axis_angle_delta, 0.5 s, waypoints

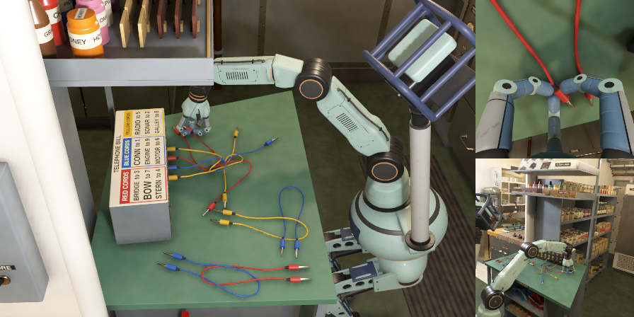R 613 -155 0, 16 -4 -99, 92 -36 17, 11, tips 0 -10 131, 15 9 132, -12 6 131. Base. Camera 521 1277 1112, -4 -76 -65, -100 3 2

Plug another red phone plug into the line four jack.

position: -0.7 0.7 2.5; rotation: -0.31 0.26 0.91 1.9; gripper: 0.0; thumb: 0.0 1.2 -0.7; index: -1.7 -1.0 -1.3; middle: 1.7 -0.9 -1.2
base: 0.0 0.0 0.0
